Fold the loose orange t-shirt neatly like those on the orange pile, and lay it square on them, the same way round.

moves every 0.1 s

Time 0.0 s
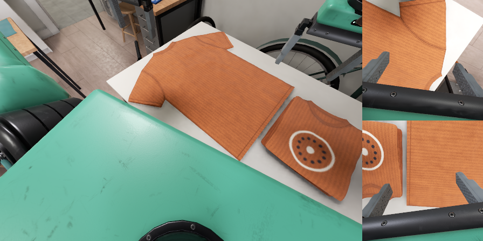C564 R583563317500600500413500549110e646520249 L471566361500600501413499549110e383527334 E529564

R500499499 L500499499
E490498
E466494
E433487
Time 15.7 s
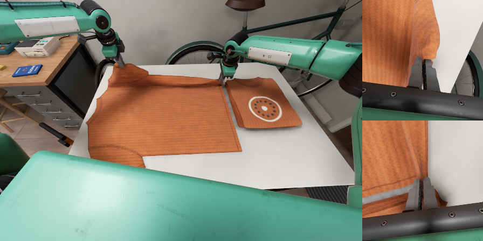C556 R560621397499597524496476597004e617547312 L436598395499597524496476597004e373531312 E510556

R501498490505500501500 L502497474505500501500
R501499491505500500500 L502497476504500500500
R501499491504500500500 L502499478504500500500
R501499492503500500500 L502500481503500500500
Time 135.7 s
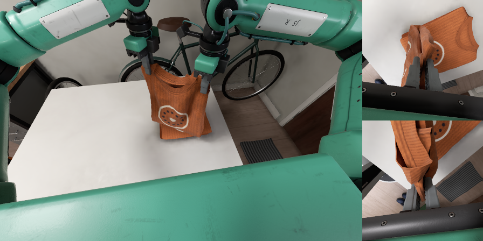C556 R525578332500600500543500590009e617538330 L479578353500600500543500590010e395542315 E491556

R516499501500486500500 L507500478500486500500
R515499501500487500500 L507499478500487500500
R513500501500487500500 L508499478500487500500
R512500501500487500500 L508499479500487500500
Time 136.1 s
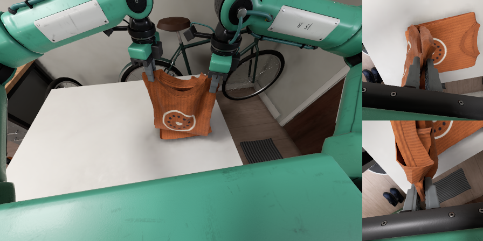C556 R532579333500600500524500597009e623541327 L482578344500600500524500597010e395541314 E491556

R511499501500488500500 L508500480500488500500
R510499501500489500500 L508500481500489500500
R509499501500490500500 L508500482500490500500e504495501
R508499501500490500500 L508499483500490500500e504494501
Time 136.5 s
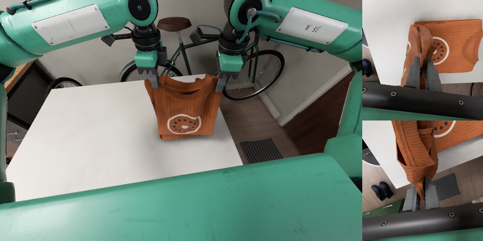C556 R537579334500600500507500600009e627543324 L486579336500600500507500600010e396540314 E491556

R507499500500491500500 L508499484500491500500e503496501
R506500500500492500500 L507499485500491499500
R505500501500492500500 L506499486499492499500
R504499501500493500500 L505499488499493500500
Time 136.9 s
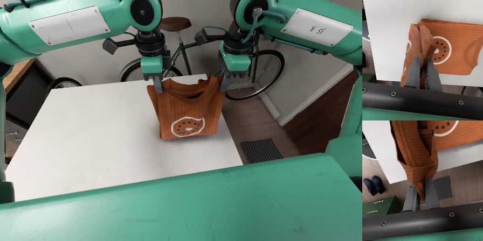C556 R540579335500600500494500600009e629544323 L489579330500600500494500600009e397538315 E491556

R504499500500494500500 L505500489500494500500
R503499499500495500500 L505500490500495500500
R502499499500495500500 L504499492500496500500
hold
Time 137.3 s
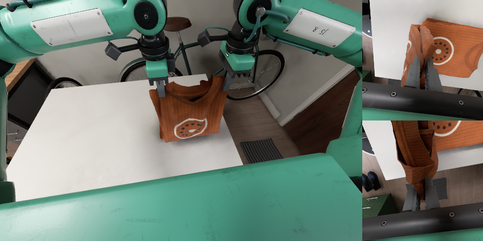C556 R541579336500600500486500599009e631545322 L491579326500600500486500599009e399537315 E491556

hold
hold
L499499498
hold
